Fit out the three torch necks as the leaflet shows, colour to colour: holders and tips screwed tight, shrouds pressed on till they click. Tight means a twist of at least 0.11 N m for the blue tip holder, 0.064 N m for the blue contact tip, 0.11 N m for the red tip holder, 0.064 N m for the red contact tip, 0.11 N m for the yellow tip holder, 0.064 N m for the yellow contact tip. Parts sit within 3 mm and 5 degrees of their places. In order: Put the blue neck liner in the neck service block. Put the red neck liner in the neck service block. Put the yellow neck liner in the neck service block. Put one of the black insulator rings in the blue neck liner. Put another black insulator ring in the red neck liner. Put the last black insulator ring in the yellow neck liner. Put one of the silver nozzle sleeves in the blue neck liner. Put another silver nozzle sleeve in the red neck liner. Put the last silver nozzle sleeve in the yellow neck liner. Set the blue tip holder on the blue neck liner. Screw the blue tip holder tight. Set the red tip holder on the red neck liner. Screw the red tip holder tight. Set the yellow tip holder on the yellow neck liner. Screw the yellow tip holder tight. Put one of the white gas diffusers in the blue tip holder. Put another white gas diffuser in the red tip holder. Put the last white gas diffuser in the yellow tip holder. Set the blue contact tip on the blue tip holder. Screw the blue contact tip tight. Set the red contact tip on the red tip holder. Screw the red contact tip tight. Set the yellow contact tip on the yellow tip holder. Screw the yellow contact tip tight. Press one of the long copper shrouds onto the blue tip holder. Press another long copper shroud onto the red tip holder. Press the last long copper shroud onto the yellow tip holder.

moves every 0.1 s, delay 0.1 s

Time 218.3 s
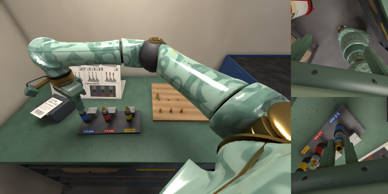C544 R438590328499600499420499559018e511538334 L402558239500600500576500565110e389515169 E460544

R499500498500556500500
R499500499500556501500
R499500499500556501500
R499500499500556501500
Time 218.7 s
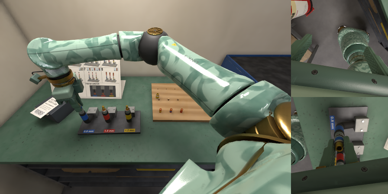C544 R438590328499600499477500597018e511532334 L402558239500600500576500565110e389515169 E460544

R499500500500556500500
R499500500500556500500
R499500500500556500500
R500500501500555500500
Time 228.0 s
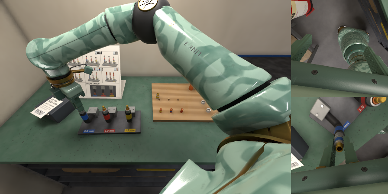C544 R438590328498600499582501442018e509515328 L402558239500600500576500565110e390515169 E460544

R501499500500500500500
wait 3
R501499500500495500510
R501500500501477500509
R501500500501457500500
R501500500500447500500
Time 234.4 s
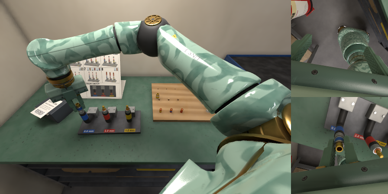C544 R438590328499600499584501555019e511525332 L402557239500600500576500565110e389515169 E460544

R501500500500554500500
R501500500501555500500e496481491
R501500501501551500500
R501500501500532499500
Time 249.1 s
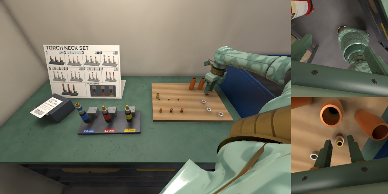C544 R597616385500600500587500550033e614546317 L402557239500600500576500565110e389514169 E460544

R500507499
R500503500
hold
hold
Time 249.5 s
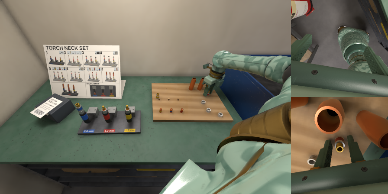C544 R597621385500600500587500550033e613545318 L402557239500600500576500565110e389514169 E460544

R500499499500500500467
hold
hold
hold
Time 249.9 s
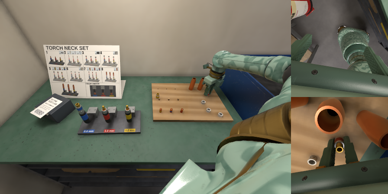C544 R597621385500600500587500550019e613545318 L402557239500600500576500565110e389514169 E460544

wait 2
R501493500
R500485500
R495473498
R488466495500499500500
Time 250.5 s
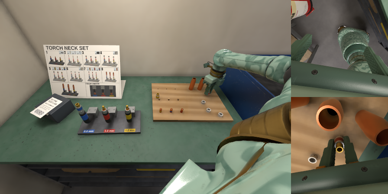C544 R597618385500600500587500550018e614545317 L402557239500600500576500565110e389514169 E460544

R472470489500495500500
R457479482500490500500
R449485479499485500500
R447487478499482501500
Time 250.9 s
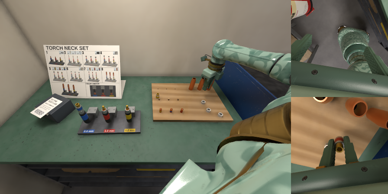C544 R589608382500600501584499554018e616545314 L402557239500600500576500565110e389514169 E460544

R446488478499480501500
R446488478499480501500
R446487478499480501500
R446487478499480501500
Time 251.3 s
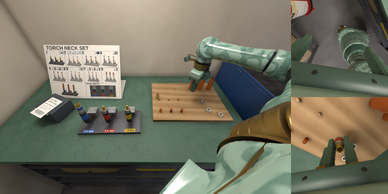C544 R565602372500600501565499576018e613543318 L402557239500600500576500565110e389514169 E460544

R446487477499479501500
R446488478500479501500
R446488478500480501500e474488524
R447487478499480501500e470484525
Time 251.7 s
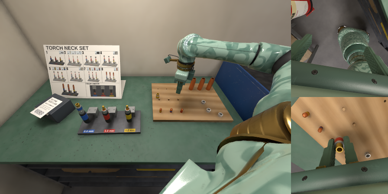C544 R545597364500600500543500590018e606540326 L402557239500600500576500565110e389514169 E460544

R447486478499480501500
R448487478500480501500
R448487478500480501500
R447487478500480501500
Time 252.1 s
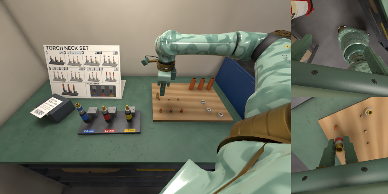C544 R521591353499600500512500599018e592533336 L402557239500600500576500565110e390514169 E460544

R447487478499480501500
R447488479500481501500e451483513
R447488479500480501500e449486510
R448489479500481501500e447488506
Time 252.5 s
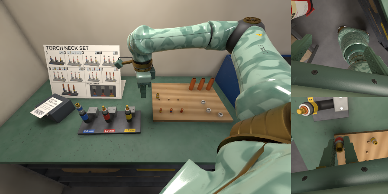C544 R499586344499600499484500599018e572527343 L402557239500600500576500565110e390514169 E460544

R448491478500485501500e447492503
R447493479500490501500
R451495480
R457496483
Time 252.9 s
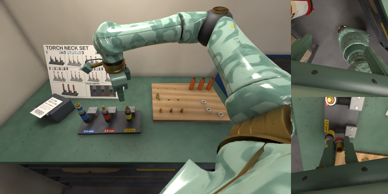C544 R480583336499600499464500593018e549523344 L402557239500600500576500565110e389515169 E460544

R469500488
R481503492
R491503497
hold
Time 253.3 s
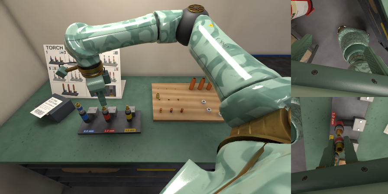C544 R463582329499600499461501592018e535522342 L402557239500600500576500565110e390514169 E460544

hold
hold
hold
R501502499501500499500
R501504499
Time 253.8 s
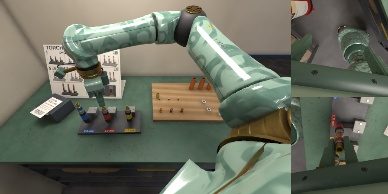C544 R462583329498600499462500592018e535522342 L402557239500600500576500565110e390514169 E460544

R501507500501500498500
R501509500501500498500
R500508500
R500506499
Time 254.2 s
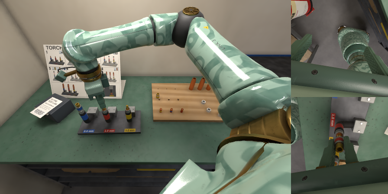C544 R462585329501600500462500592018e533523342 L402557239500600500576500565110e390514169 E460544

hold
R501501500
R501500500
hold
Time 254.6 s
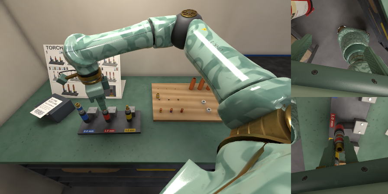C544 R462588329501600501462500592018e533524342 L402557239500600500576500565110e390514169 E460544

R500501499
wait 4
R500500499
R500498499
hold
R500499500
hold
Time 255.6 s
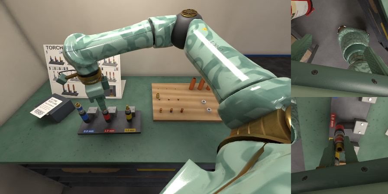C544 R462587329501600501462500592018e533524342 L402557239500600500576500565110e390514169 E460544

R500501500
hold
hold
R501500499
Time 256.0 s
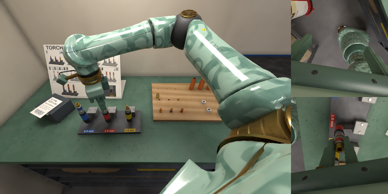C544 R462588329501600501462500592018e533524342 L402557239500600500576500565110e390514169 E460544

R501501499
hold
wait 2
R500500500
R500502500
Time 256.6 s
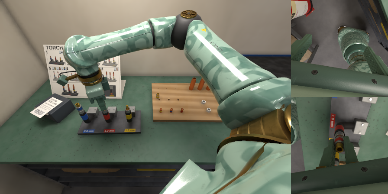C544 R462588329501600501462500592018e533524342 L402557239500600500576500565110e390514169 E460544

R500503500
R501502500500503500500
R500500500501520500500
R500500500501539500500
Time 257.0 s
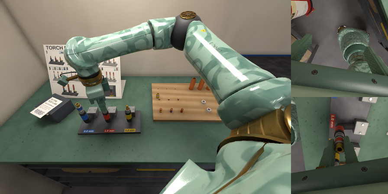C544 R462589329501600500466500594018e532525342 L402557239500600500576500565110e390514169 E460544

R501500500502549501500
R501500500502550501500
R501500500502550501500
R501500500502551501500
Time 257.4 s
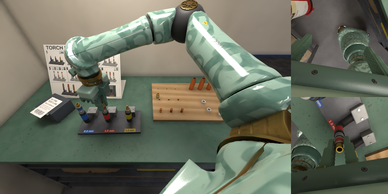C544 R462589329501600500525499597018e532519340 L402557239500600500576500565110e390514169 E460544

R501500500502551500500
R501500500502550500500e493479490
R501500500502550500500
R501500500502551500500e496489494
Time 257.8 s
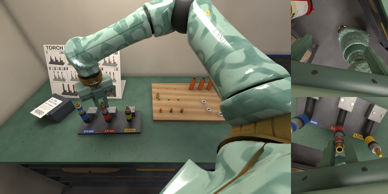C544 R462590329500600500588500547019e530513338 L402557239500600500576500565110e389515169 E460544

R501500500502551499500e497498498
R501500500502551499500e497498498
R501500500502550500500
R501500500502547500500
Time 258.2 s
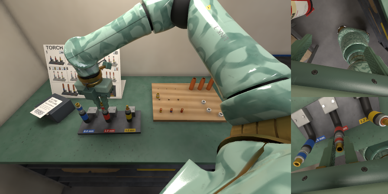C544 R462589329501600500597499476019e529509336 L402557239500600500576500565110e390514169 E460544

R502500500501531499500
hold
hold
hold
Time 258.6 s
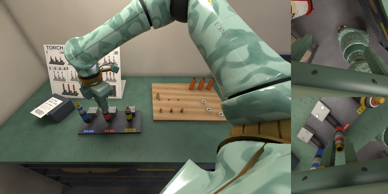C544 R462589329501600501582500442018e528506334 L402557239500600500576500565110e390514169 E460544

R501499500500500500500
hold
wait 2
R501500500500477499510
R501500500499454499509
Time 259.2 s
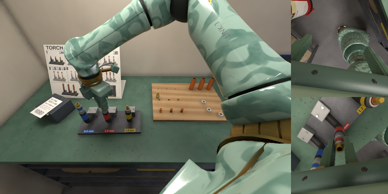C544 R462589329500600501581500442018e528505334 L402557239500600500576500565110e390514169 E460544

R501500500499444499500
R500499500499445499500
R500499499499445499500
R500500500499445499500
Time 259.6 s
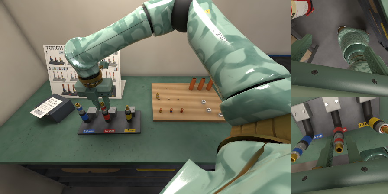C544 R462590329501600501600499500027e530513337 L402557239500600500576500565110e390514169 E460544

R500500500499445499500
R500500500499446499500
R500500499499445499500
R501500499499445499500
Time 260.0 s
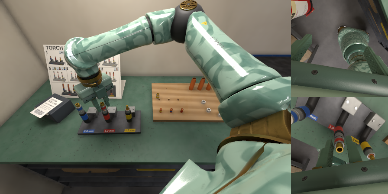C544 R462589329501600501563498578027e532520340 L402557239500600500576500565110e390514169 E460544

R501500500498445499500
R500500500498445499500
R500500500499445499500
R500499500499446500500
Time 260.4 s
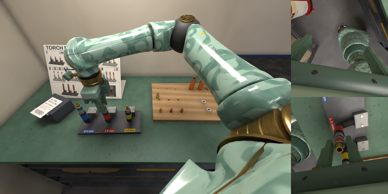C544 R462589329501600500488500599027e532528342 L402557239500600500576500565110e390514169 E460544

R500499499499445500500
R500500499499445499500
R500500499499445499500
R500500500499445499500
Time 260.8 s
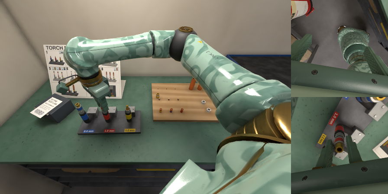C544 R462589329501600501421500561027e533535343 L402557239500600500576500565110e390514169 E460544

R500500500499445499500
R500500500499445499500
R500499499499445500500
R501499499499445500500
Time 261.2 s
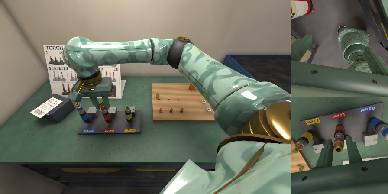C544 R462589329501600501401502486027e532541343 L402557239500600500576500565110e390514169 E460544

R501500499499445499500
R500500500499446499500
R500500500499446499500
R500500500499445499500e496520496
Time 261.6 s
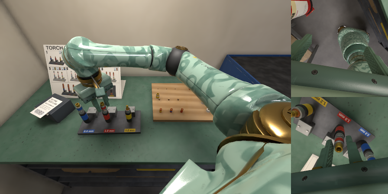C544 R462589329501600501434501425027e532548343 L402557239500600500576500565110e389514169 E460544

R500500499499444499500
R500500499499445499500
R500499499499445499500e498509497
R500499500499449499500
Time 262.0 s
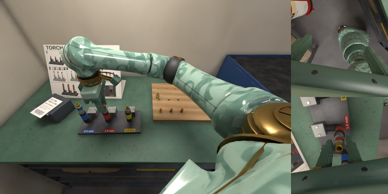C544 R462589329501600501507500400027e530556341 L402557239500600500576500565110e390514169 E460544

R500499500499465500500
R501500500500488500473
R501500500501518500500
R501500500501542500500
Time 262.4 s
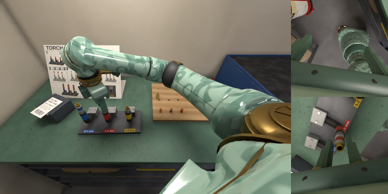C544 R462590329501600501562500422020e529558340 L402557239500600500576500565110e390515169 E460544

R501500500501554501500
R501500500501557501500
R501500500502556501500e504484504
R501500500502556501500
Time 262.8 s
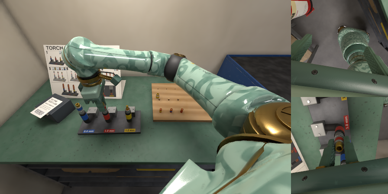C544 R462590329501600500510500400019e531552342 L402557239500600500576500565110e390515169 E460544

R501500499502557500500
R501500499502557500500
R501500499502557500500
R501500499502556500500
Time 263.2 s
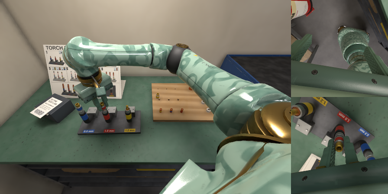C544 R462589329501600500427501431019e532545343 L402557239500600500576500565110e389514169 E460544

R501500499501556500500
R501500498501555500500
R500500498501556500500
R500500498501556500500
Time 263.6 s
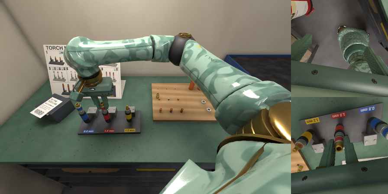C544 R462589329501600501400501504019e533537343 L402557239500600500576500565110e389514169 E460544

R500500498501556501500
R500500499501556501500
R500500499501556501500
R499500499501555500500
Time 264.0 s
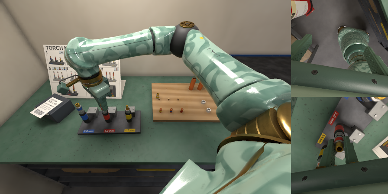C544 R462590329501600501434500575019e533530343 L402557239500600500576500565110e389514169 E460544

R499500499501556501500
R499500499502556501500
R499500500502555501500
R500500500502555501500
